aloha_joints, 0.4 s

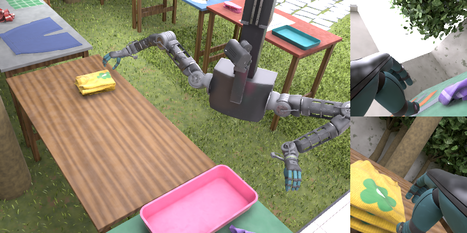R joints 38 127 -132 64 82 58 61, -61 -929 100, 35 -37 -86, 59 -63 51, 50, tips 15 14 124, 21 80 126, 4 79 125, -13 80 121. L joints 3 106 -27 142 -24 -68 121, 502 382 157, 80 19 -56, -55 -14 -83, 36, tips 15 -21 125, 21 -72 125, 4 -72 125, -12 -72 122. Torso joints 173. Base. Camera 1626 243 1335, -72 -28 -63, -41 91 6
[0.057, 1.855, -0.474, 2.485, -0.420, -1.192, 2.115, 0.37, 0.015, -0.021, 0.125, 0.021, -0.072, 0.125, 0.004, -0.072, 0.125, -0.012, -0.072, 0.122, 0.661, 2.217, -2.306, 1.116, 1.425, 1.014, 1.067, 0.52, 0.015, 0.014, 0.124, 0.021, 0.080, 0.126, 0.004, 0.079, 0.125, -0.013, 0.080, 0.121, 0.173, 0.000, 0.000, 0.000]

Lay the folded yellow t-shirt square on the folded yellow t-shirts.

[0.059, 1.857, -0.472, 2.486, -0.416, -1.191, 2.114, 0.37, 0.015, -0.021, 0.125, 0.021, -0.072, 0.125, 0.003, -0.072, 0.125, -0.012, -0.072, 0.122, 0.570, 2.287, -2.265, 1.158, 1.409, 1.051, 1.118, 0.53, 0.015, 0.014, 0.124, 0.021, 0.080, 0.126, 0.004, 0.080, 0.125, -0.013, 0.079, 0.121, 0.172, 0.000, 0.000, 0.000]
